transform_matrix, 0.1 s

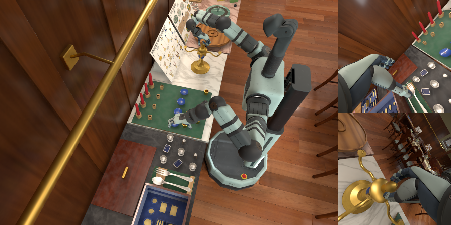R 451 -394 229, 0 0 -100, -95 -31 0, 35, tips 12 15 105, 20 62 105, 6 63 105, -8 34 55. L 424 369 354, 0 0 -100, -100 -1 0, 81, tips 13 10 103, 18 -89 104, 3 -89 105, -11 -90 102. Base. Camera 296 947 1344, 17 -53 -83, -96 -27 -2
right matrix: 0.310 -0.951 -0.001 0.451 -0.951 -0.310 0.003 -0.394 -0.003 0.000 -1.000 0.229; gripper: 0.035; thumb: 0.012 0.015 0.105; index: 0.020 0.062 0.105; middle: 0.006 0.063 0.105; ring: -0.008 0.034 0.055
left matrix: 0.006 -1.000 0.001 0.424 -1.000 -0.006 0.002 0.369 -0.002 -0.001 -1.000 0.354; gripper: 0.081; thumb: 0.013 0.010 0.103; index: 0.018 -0.089 0.104; middle: 0.003 -0.089 0.105; ring: -0.011 -0.090 0.102
base: 0.000 0.000 0.000

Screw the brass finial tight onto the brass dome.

right matrix: 0.308 -0.951 -0.001 0.451 -0.951 -0.308 0.002 -0.395 -0.002 0.000 -1.000 0.229; gripper: 0.026; thumb: 0.012 0.020 0.105; index: 0.020 0.057 0.105; middle: 0.006 0.058 0.105
left matrix: 0.005 -1.000 0.001 0.424 -1.000 -0.005 0.004 0.369 -0.004 -0.001 -1.000 0.354
